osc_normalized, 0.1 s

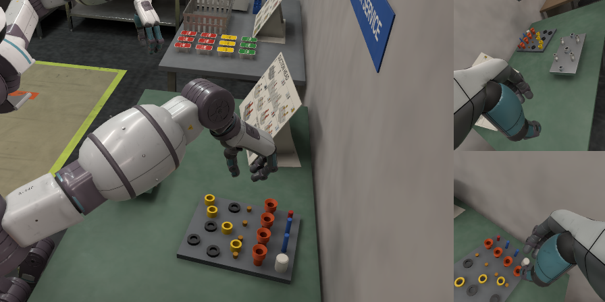R 877 -141 335, -10 18 -98, 97 22 -6, 25, tips 22 36 153, 33 81 154, 9 81 154. L 452 579 304, 0 0 -100, -71 71 0, 50, tips 21 -23 153, 30 -93 155, 6 -94 154. Base. Camera 888 -952 981, -6 81 -59, 99 12 6

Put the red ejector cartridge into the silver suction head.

[0.015, 0.063, 0.017, -0.041, -0.020, 0.012, 0.58, 0.000, 0.000, 0.000, 0.000, 0.000, 0.000, 0.000, 0.000, 0.000, 0.000, 0.000, 0.000, 0.000, 0.000, 0.000, 0.17, 0.000, 0.000, 0.000, 0.000, 0.000, 0.000, 0.000, 0.000, 0.000, 0.000, 0.000, 0.000]
